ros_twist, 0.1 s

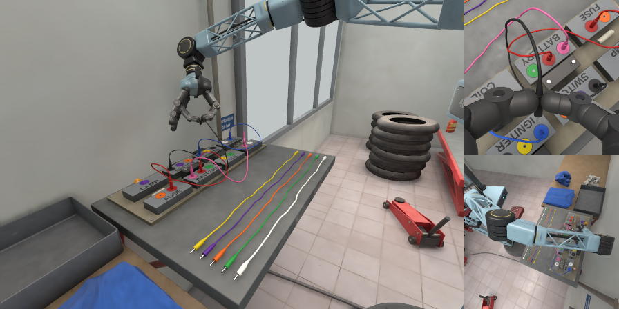R 834 -123 190, -32 47 -82, 80 60 3, 2, tips 0 -15 158, 30 95 176, 0 9 161, -30 95 176. Base. Camera 416 526 378, 39 -84 -39, -91 -40 -5

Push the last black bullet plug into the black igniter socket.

twist: {linear: {x: 0.050, y: -0.150, z: 0.003}, angular: {x: 0.19, y: 0.13, z: -0.89}}
gripper: {position: 0.000}
thumb: {thumb_x: 0.000, thumb_y: 0.000, thumb_z: 0.000}
index: {index_x: 0.000, index_y: 0.000, index_z: 0.000}
middle: {middle_x: 0.000, middle_y: 0.000, middle_z: 0.000}
ring: {ring_x: 0.000, ring_y: 0.000, ring_z: 0.000}
cmd_vel: {linear: {x: 0.000, y: 0.000}, angular: {z: 0.00}}
